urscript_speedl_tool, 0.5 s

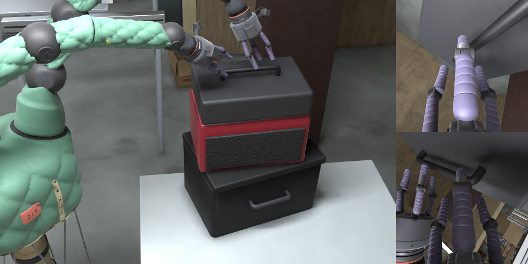R 73 830 1385, 60 65 46, -60 75 -27, 52. L 197 829 1417, 46 88 -15, -84 48 25, 52. Camera 2167, 0 62 79, 100 0 0

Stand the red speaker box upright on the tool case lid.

speedl(in_tool([-0.004, 0.039, -0.152, 0.00, 0.00, 0.00]), a=5) # right
rq_move(126) # right
speedl(in_tool([0.028, 0.047, -0.138, 0.00, 0.00, 0.00]), a=5) # left
rq_move(124) # left
